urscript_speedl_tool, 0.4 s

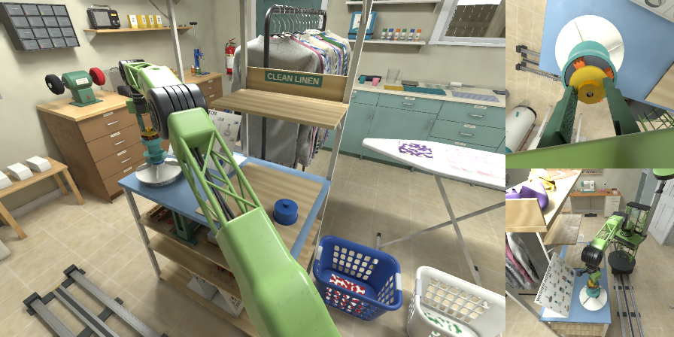R -453 414 939, 0 100 0, 99 0 10, 39. Base. Head -17 33. Camera 667, 0 55 84, 100 0 0

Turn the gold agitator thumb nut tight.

speedl(in_tool([-0.001, 0.000, 0.001, -0.01, 0.00, -1.51]), a=5)
rq_move(160)
set_base([0.000, 0.000, 0.000])
set_head([0.00, 0.00])
